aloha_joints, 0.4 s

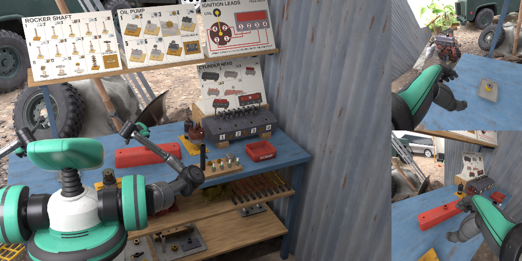R joints 71 47 -36 127 35 -109 97, 525 -199 275, 46 26 -85, 68 -72 15, 71, tips 15 5 125, 21 90 126, 4 92 125, -12 92 122, -28 93 108. L joints 91 63 -56 131 57 -109 118, 483 228 263, 40 -26 -88, -55 -84 0, 69, tips 15 -7 125, 21 -91 126, 4 -92 125, -12 -93 122, -28 -94 107. Torso joints 228. Base. Camera -976 -265 1186, 85 -13 -51, -15 -99 0
[1.590, 1.100, -0.978, 2.279, 1.003, -1.896, 2.059, 0.72, 0.015, -0.007, 0.125, 0.021, -0.091, 0.126, 0.004, -0.092, 0.125, -0.012, -0.093, 0.122, -0.028, -0.094, 0.107, 1.232, 0.828, -0.630, 2.219, 0.618, -1.910, 1.691, 0.74, 0.015, 0.005, 0.125, 0.021, 0.090, 0.126, 0.004, 0.092, 0.125, -0.012, 0.092, 0.122, -0.028, 0.093, 0.108, 0.228, 0.000, 0.000, 0.000]

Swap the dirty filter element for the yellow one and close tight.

[1.591, 1.099, -0.979, 2.279, 1.005, -1.899, 2.055, 0.79, 0.015, -0.002, 0.124, 0.021, -0.092, 0.125, 0.004, -0.093, 0.125, -0.013, -0.093, 0.122, -0.027, -0.094, 0.108, 1.385, 0.774, -0.904, 2.183, 0.739, -1.910, 1.635, 0.77, 0.015, 0.002, 0.125, 0.021, 0.091, 0.126, 0.004, 0.091, 0.125, -0.012, 0.092, 0.122, -0.028, 0.093, 0.108, 0.228, 0.000, 0.000, 0.000]
